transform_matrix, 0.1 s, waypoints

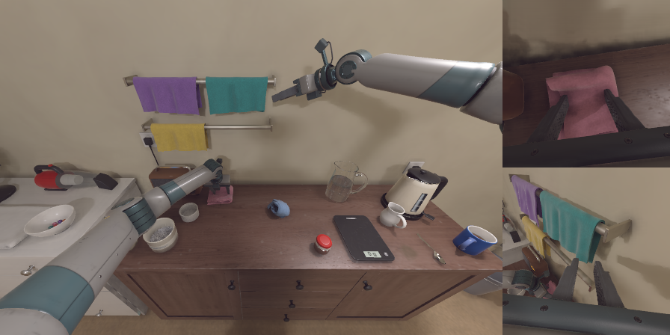R 819 -106 654, 66 62 -43, 68 -73 0, 30. L 848 170 136, 40 0 -92, 0 -100 0, 70. Base. Head 0 35. Camera 144 -1 802, 82 0 -58, 0 -100 0
right matrix: 0.312 0.684 0.659 0.819 0.294 -0.729 0.618 -0.106 0.903 0.001 -0.429 0.654; gripper: 0.030
left matrix: 0.915 0.005 0.402 0.848 0.005 -1.000 0.001 0.170 0.402 0.001 -0.915 0.136; gripper: 0.070
base: 0.000 0.000 0.000
head: 0.000 0.610

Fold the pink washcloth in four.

right matrix: 0.310 0.685 0.659 0.819 0.296 -0.728 0.618 -0.106 0.903 0.004 -0.429 0.653
left matrix: 0.915 0.005 0.404 0.834 0.004 -1.000 0.002 0.174 0.404 0.000 -0.915 0.187
head: -0.002 0.610
